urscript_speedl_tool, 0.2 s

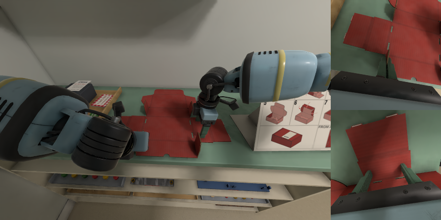R 147 365 318, -1 100 0, -3 0 -100, 80. L -99 336 232, 2 81 58, 100 0 -4, 2. Base. Camera 380, 0 65 76, 100 0 0

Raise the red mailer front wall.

speedl(in_tool([0.000, 0.000, 0.000, 0.00, 0.00, 0.00]), a=5) # right
rq_move(70) # right
speedl(in_tool([0.042, 0.006, 0.009, -0.03, -0.92, 0.00]), a=5) # left
rq_move(255) # left
set_base([0.000, 0.000, 0.00])
